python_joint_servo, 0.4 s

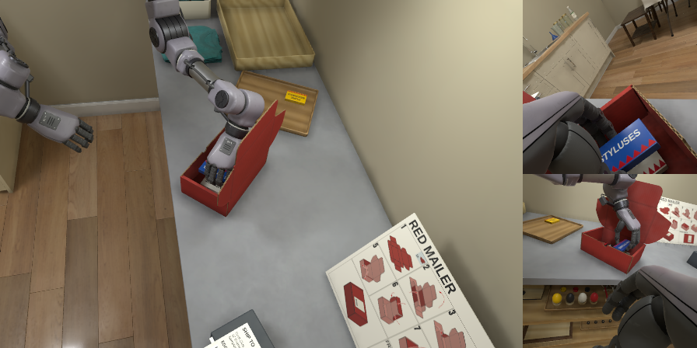R joints -25 -2 133 35 -88 -25, 268 -134 133, -23 30 -93, 80 60 0, 39, tips 15 19 125, 23 73 126, 5 74 126, -13 74 121, -34 74 109. L joints 25 -5 71 29 -81 -67, 552 133 73, 0 0 -100, -38 92 0, 35, tips 15 -21 124, 23 -71 126, 5 -71 126, -13 -71 122, -32 -66 110. Torso joints 678. Base. Camera 1080 -271 986, -40 45 -80, 62 78 12
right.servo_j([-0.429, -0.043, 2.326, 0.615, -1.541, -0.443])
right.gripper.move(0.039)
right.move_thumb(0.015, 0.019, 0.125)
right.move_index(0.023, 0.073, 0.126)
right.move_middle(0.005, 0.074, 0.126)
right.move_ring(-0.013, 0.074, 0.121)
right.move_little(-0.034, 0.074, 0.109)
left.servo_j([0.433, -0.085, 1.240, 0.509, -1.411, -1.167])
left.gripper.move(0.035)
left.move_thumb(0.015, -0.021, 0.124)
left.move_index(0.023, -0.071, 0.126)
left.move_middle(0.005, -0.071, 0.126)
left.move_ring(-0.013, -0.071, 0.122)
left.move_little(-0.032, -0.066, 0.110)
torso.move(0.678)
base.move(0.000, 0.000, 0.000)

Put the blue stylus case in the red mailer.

right.gripper.move(0.040)
right.move_ring(-0.013, 0.074, 0.122)
left.servo_j([0.447, -0.078, 1.105, 0.530, -1.303, -1.231])
left.gripper.move(0.020)
left.move_thumb(0.015, -0.032, 0.122)
left.move_index(0.022, -0.064, 0.125)
left.move_middle(0.005, -0.068, 0.125)
left.move_ring(-0.013, -0.069, 0.122)
